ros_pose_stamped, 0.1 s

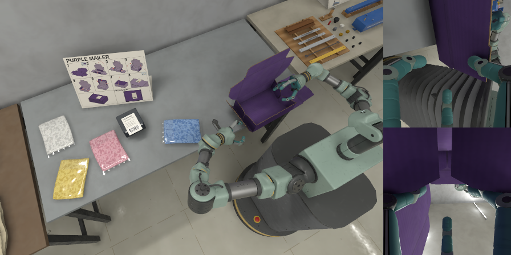R 452 -119 910, -4 98 -17, -86 5 50, 73, tips 0 -45 147, 39 22 147, -38 22 147. L 361 216 900, 14 -85 -51, 41 -42 81, 73, tips 0 44 146, 39 -22 146, -39 -22 147. Base. Camera 26 657 1978, 39 -20 -90, -46 -89 0
right_pose: {position: {x: 0.4520, y: -0.1189, z: 0.9105}, orientation: {x: -0.394, y: 0.657, z: 0.564, w: 0.307}}
right_gripper: {position: 0.0727}
right_thumb: {thumb_x: 0.0000, thumb_y: -0.0446, thumb_z: 0.1468}
right_index: {index_x: 0.0385, index_y: 0.0223, index_z: 0.1469}
right_middle: {middle_x: -0.0381, middle_y: 0.0220, middle_z: 0.1467}
left_pose: {position: {x: 0.3605, y: 0.2159, z: 0.8997}, orientation: {x: 0.842, y: 0.216, z: -0.044, w: 0.493}}
left_gripper: {position: 0.0730}
left_thumb: {thumb_x: 0.0000, thumb_y: 0.0443, thumb_z: 0.1462}
left_index: {index_x: 0.0389, index_y: -0.0220, index_z: 0.1464}
left_middle: {middle_x: -0.0385, middle_y: -0.0223, middle_z: 0.1470}
base: {forward: 0.0000, left: 0.0000, turn_left: 0.000}

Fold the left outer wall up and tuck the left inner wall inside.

right_pose: {position: {x: 0.4527, y: -0.1187, z: 0.8944}, orientation: {x: -0.392, y: 0.647, z: 0.574, w: 0.315}}
right_gripper: {position: 0.0866}
right_thumb: {thumb_x: 0.0000, thumb_y: -0.0516, thumb_z: 0.1458}
right_index: {index_x: 0.0567, index_y: 0.0152, index_z: 0.1449}
right_middle: {middle_x: -0.0387, middle_y: 0.0223, middle_z: 0.1470}
left_pose: {position: {x: 0.3478, y: 0.2276, z: 0.8874}, orientation: {x: 0.786, y: 0.316, z: -0.084, w: 0.524}}
left_gripper: {position: 0.0736}
left_thumb: {thumb_x: 0.0000, thumb_y: 0.0455, thumb_z: 0.1465}
left_index: {index_x: 0.0390, index_y: -0.0222, index_z: 0.1465}
left_middle: {middle_x: -0.0381, middle_y: -0.0225, middle_z: 0.1470}
base: {forward: 0.0001, left: 0.0000, turn_left: 0.000}
